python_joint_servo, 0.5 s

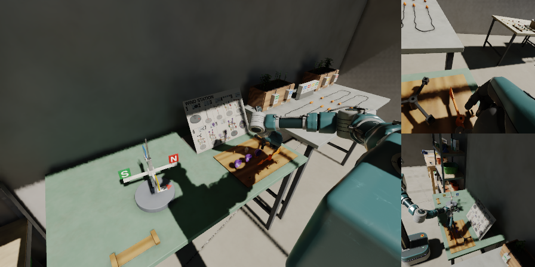R joints 57 60 -77 87 43 -103 166, 504 -464 105, 29 -24 -93, -64 -77 0, 17, tips 15 24 125, 15 70 125, 6 43 74, -10 40 66, -21 39 60. Torso joints 731. Base. Camera 88 270 683, 67 -49 -56, -58 -81 2
arm.servo_j([0.998, 1.041, -1.337, 1.519, 0.745, -1.794, 2.897])
arm.gripper.move(0.017)
arm.move_thumb(0.015, 0.024, 0.125)
arm.move_index(0.015, 0.070, 0.125)
arm.move_middle(0.006, 0.043, 0.074)
arm.move_ring(-0.010, 0.040, 0.066)
arm.move_little(-0.021, 0.039, 0.060)
torso.move(0.731)
base.move(0.000, 0.000, 0.000)

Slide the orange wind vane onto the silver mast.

arm.servo_j([0.954, 1.037, -1.375, 1.436, 0.754, -1.715, 2.957])
arm.gripper.move(0.018)
